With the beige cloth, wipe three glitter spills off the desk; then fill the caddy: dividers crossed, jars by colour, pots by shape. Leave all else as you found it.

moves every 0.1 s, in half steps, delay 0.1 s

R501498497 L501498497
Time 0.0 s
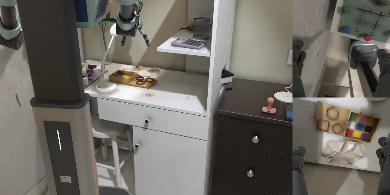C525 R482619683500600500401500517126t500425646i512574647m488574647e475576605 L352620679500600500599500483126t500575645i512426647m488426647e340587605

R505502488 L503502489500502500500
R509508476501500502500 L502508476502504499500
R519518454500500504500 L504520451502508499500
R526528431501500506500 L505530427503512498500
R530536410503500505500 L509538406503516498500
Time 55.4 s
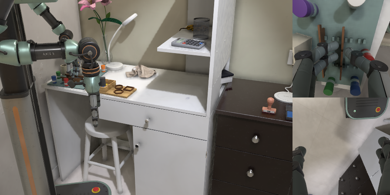C525 R450630495500600500486500599126t500425646i512574647m488574647e374561477 L389663679504599511467512406009t500514646i512487646m488487646e348538659

L500522500t500495500i500503500m500504500
L502518499i500504500
L501512497t500495500i500504500m500505500
L501506497t500495500i500504500m500505500
Lt500499499i500501500m500501500
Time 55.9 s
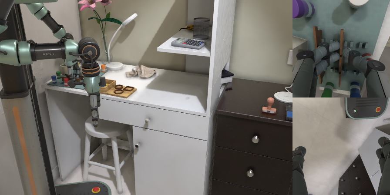C525 R450630495500600500486500599126t500425646i512574647m488574647e374561477 L389668679504599511467512406001t500509646i512490647m488491647e349542656

L500500500t500489494i500508496m500508496
Lt500479488i500516492m500516492
Lt500472482i500521488m500522488
Lt500474483i500520489
Lt500474484i500521490
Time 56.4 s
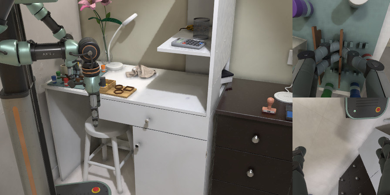C525 R450630495500600500486500599126t500425646i512574647m488574647e374561477 L389668679504599511467512406000t500507644i512492646m488492646e349543656

hold
Li500521489
hold
hold
L500500500
hold
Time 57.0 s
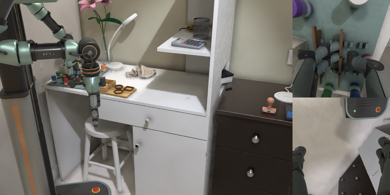C525 R450630495500600500486500599126t500425646i512574647m488574647e374561477 L389668679504599511467512406000t500507644i512492646m488492646e349543656

hold
hold
L500486500
L504472500
L517466501
L537468504
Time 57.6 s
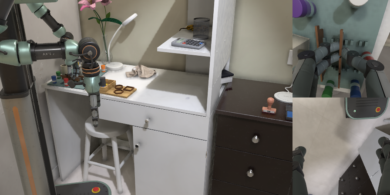C525 R450630495500600500486500599126t500425646i512574647m488574647e374561477 L391664679504599511467512406000t500507644i512492646m488492646e349539659

L562468503
L585468498
L596470489502504499500
L600474476501506497500
L596480462500510500500
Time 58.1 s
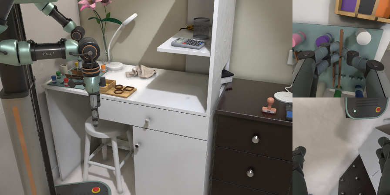C525 R450630495500600500486500599126t500425646i512574647m488574647e374561477 L414657677505599511464512407000t500507644i512492646m488492646e354541663

L592486452500510500500
L592494443500510500500
L585500440500510500500
L575506442498508501500
L562510447t500475485m500522488
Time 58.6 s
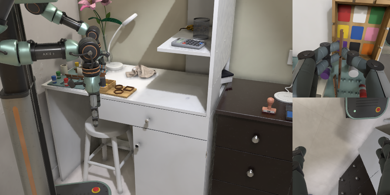C525 R450630495500600500486500599126t500425646i512574647m488574647e373561477 L434656664505599511457512410000t500507644i512492646m488492646e363558650

L539516463499502498500
L520516479
L505512492
hold
hold
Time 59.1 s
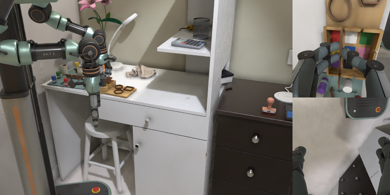C525 R450630495500600500486500599126t500425646i512574647m488574647e374561477 L439659659506599510456512411000t500507644i512492646m488492646e367563643

hold
hold
hold
L498500501501500506500
L498502501503500510500
L500508500506500510500
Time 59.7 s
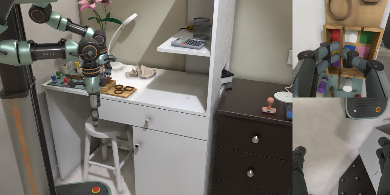C525 R450630495500600500486500599126t500425646i512574647m488574647e374561477 L439660659503599511456511411000t500507644i512492646m488492646e368564642

L500512500506500510500
L502514499504500511500
L503512498505500509500
L502508496
L503504498500500500500
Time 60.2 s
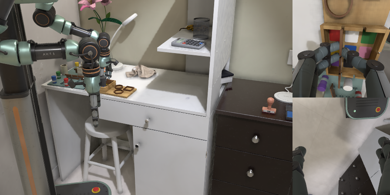C525 R450630495500600500486500599126t500425646i512574647m488574647e374561477 L439663659495599515455512411000t500507644i512492646m488492646e373568638

L502502499498500497500
L500502500496500493500
L496504500494500490500
L496506500495500487500
L497504502496500489500
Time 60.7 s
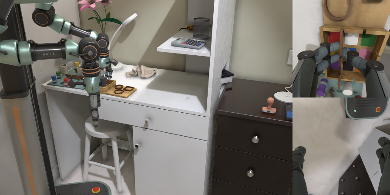C525 R450630495500600500486500599126t500425646i512574647m488574647e374561477 L439664659502599512456511411000t500507644i512492646m488492646e370566639

L498502501496500493500
L498500501498500497500
hold
hold
L499488498
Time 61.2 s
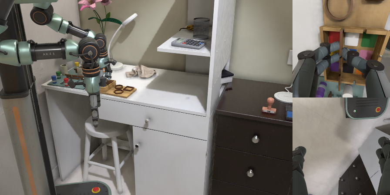C525 R450630495500600500486500599126t500425646i512574647m488574647e374561477 L439664659505599510456511411000t500507644i512492646m488492646e369565641

L499478498
L499472498499500498500
L499474498
L500482500t500476486i500522488
hold
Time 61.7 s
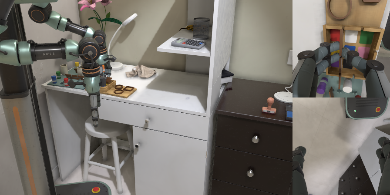C525 R450630495500600500486500599126t500425646i512574647m488574647e374561477 L439659659506599510456511411000t500507645i512492646m488492646e366563643

hold
hold
L502502499502500503500
L502504499504502507500
L503510498506502510500
L503514498507500512500
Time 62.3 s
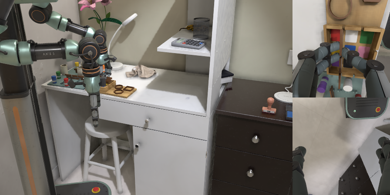C525 R450630495500600500486500599126t500425646i512574647m488574647e374561477 L439660659502599512455511411000t500507645i512492646m488492646e369565641

L503516498504500511500
L503514498502500508500
L503508498502500503500
L503502498502500499500
L501502497500500496500
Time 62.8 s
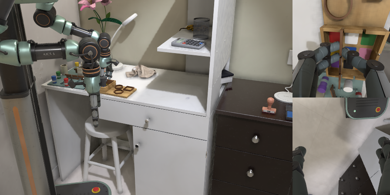C525 R450630495500600500486500599126t500425646i512574647m488574647e374561477 L440663659496599515455511412000t500507645i512492646m488492646e373568637

L497502499496500493500
L496504500494500490500
L497504502493500488500
L498504501496500489500
L498502501498500492500
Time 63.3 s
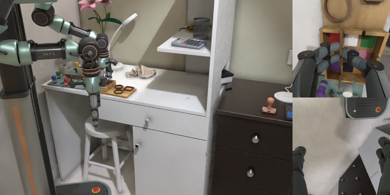C525 R450630495500600500486500599126t500425646i512574647m488574647e374561477 L440664659504599511456511411000t500507645i512492646m488492646e370566640

hold
hold
hold
L500500500
L500502500
L499506498
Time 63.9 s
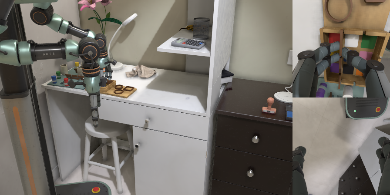C525 R450630495500600500486500599126t500425646i512574647m488574647e374561477 L439665659506599510456512411000t500507645i512492646m488492646e369565640

L499508498
hold
hold
L500506500
hold
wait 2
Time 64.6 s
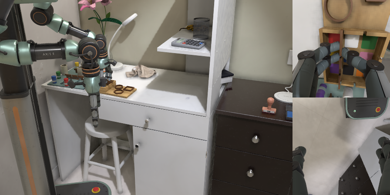C525 R450630495500600500486500599126t500425646i512574647m488574647e374561477 L440665659506599511456512411000t500507645i512492646m488492646e370566640

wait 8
L497500499497500499500
L497498499
L500498500499500498500
hold
hold
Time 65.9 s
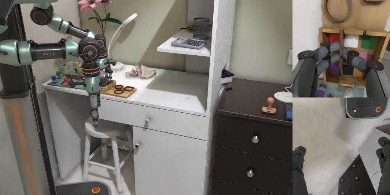C525 R450630495500600500486500599126t500425646i512574647m488574647e374561477 L440665659507599509456512411000t500507645i512492646m488492646e369565640

hold
L499498498501500502500
L502500499503500505500
L502504499
L502506499
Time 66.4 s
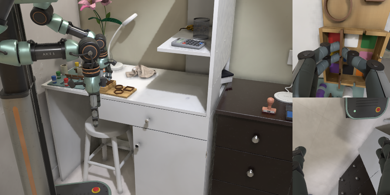C525 R450630495500600500486500599126t500425646i512574647m488574647e374561477 L440665659505599511456512411000t500507645i512492646m488492646e370566639

L499506498
hold
hold
L499502498
L499498498497500499500
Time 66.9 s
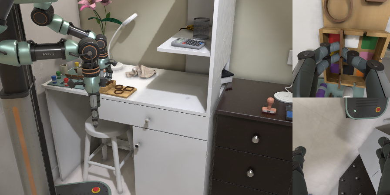C525 R450630495500600500486500599126t500425646i512574647m488574647e374561477 L440665659505599511456512411000t500507645i512492646m488492646e370566639

L499498498
hold
L499498498
hold
hold
hold
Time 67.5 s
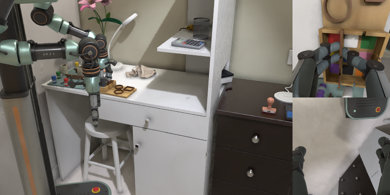C525 R450630495500600500486500599126t500425646i512574647m488574647e374561477 L440665659505599510456511411000t500507645i512492646m488492646e370566640

hold
L500502500499500498500
L500506500
hold
hold
hold
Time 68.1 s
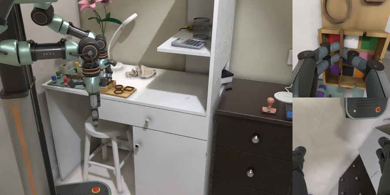C525 R450630495500600500486500599126t500425646i512574647m488574647e374561477 L440666659506599509456511411000t500507645i512492646m488492646e370566640

L499504498
L499508498
L500508500
L500506500m500522487
hold
L499502498
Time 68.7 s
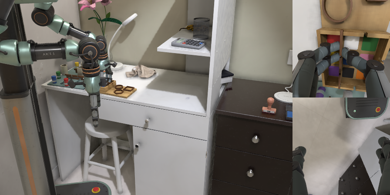C525 R450630495500600500486500599126t500425646i512574647m488574647e374561477 L440668659506599509456511411000t500507645i512492646m488493646e371566639

hold
hold
Lt500488494i500512495m500512495
Lt500500499i500501500m500501500
Lt500501500i500499500m500499500
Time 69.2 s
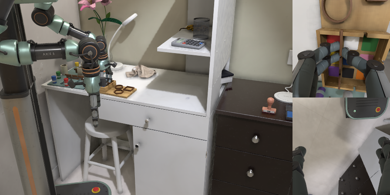C525 R450630495500600500486500599126t500425646i512574647m488574647e374561477 L440668659506599510456511411000t500508645i512492646m488492646e371567639

Lt500502500i500497500m500497500
Lt500503500i500496500m500497500
Lt500503500m500497500
Lt500504500
Lm500498500
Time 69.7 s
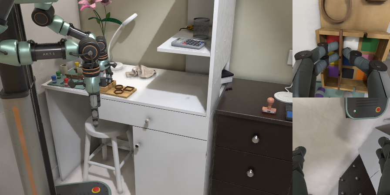C525 R450630495500600500486500599126t500425646i512574647m488574647e374561477 L440668659506599509456511411009t500513645i512487646m488488646e371567639

L500498500t500503500i500499500
Li500499500m500498500
L500490500
L500476500i500499500
L487468505500498500500t500499500i500501500m500501500
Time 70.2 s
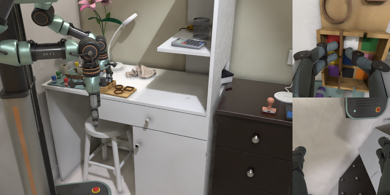C525 R450630495500600500486500599126t500425646i512574647m488574647e374561477 L440666659506599509456511411012t500515645i512486646m488486646e370566640

L463466515499498498500t500492497i500506498m500506498
L435466532498498497500t500497499i500502499m500502499
L414466547497496495500t500491497i500507498m500507498
L403472555495494496500t500501501i500500501m500500501
L399478560495494496500t500495498i500504499m500504499
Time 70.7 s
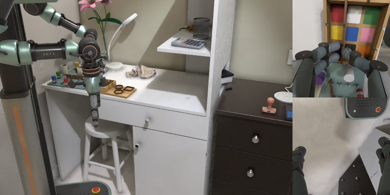C525 R450630495500600500486500599126t500425646i512574647m488574647e374561477 L423658667509599508459511409000t500508643i512491645m488491645e356550655

L401486561496496493500t500506503i500496502m500496502
L398492563496496493500
L401500564496496493500
L401508564497494495500
L412512559499494494500i500499500
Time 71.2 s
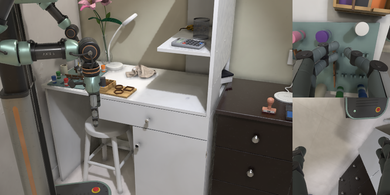C525 R450630495500600500486500599126t500425646i512574647m488574647e374561477 L397657683514599504463509407009t500514646i512488647m488488647e352530669

L427514553500496493500
L442514544502496492500
L461518528
L477522516
L493518504
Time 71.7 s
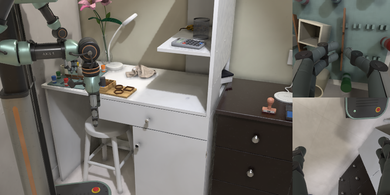C525 R450630495500600500486500599126t500425646i512574647m488574647e374561477 L384661693519598505466511406009t500514646i512487647m488487647e350532666

L498508501500500500500
hold
hold
L501506497
L501516497
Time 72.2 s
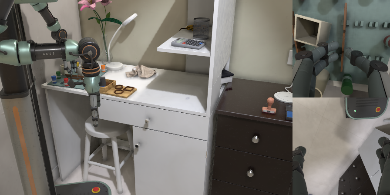C525 R450630495500600500486500599126t500425646i512574647m488574647e374561477 L383663694519598505466511407009t500514646i512487647m488487647e350534665

L499520498
L499520498t500495500i500504500m500504500
L501518497t500494500i500505500m500505500
L501512497t500494500i500505500m500505500
L501506497i500506500m500505500
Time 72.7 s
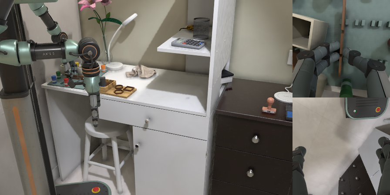C525 R450630495500600500486500599126t500425646i512574647m488574647e374561477 L383668693519598505466511406001t500509646i512491647m488491647e352540662

Lt500494497i500505498m500504498
Lt500483491i500513494m500513494
Lt500474484i500520489m500520489
Lt500472482i500522488m500522488
Li500522488m500522488
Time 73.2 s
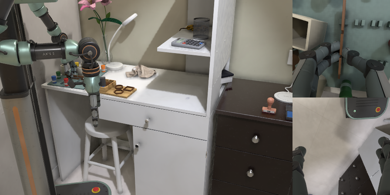C525 R450630495500600500486500599126t500425646i512574647m488574647e374561477 L383669693519598505466511406000t500507645i512492647m488492646e352540661

hold
hold
L501482502
L503468501
L509458492
L521458481499504503500
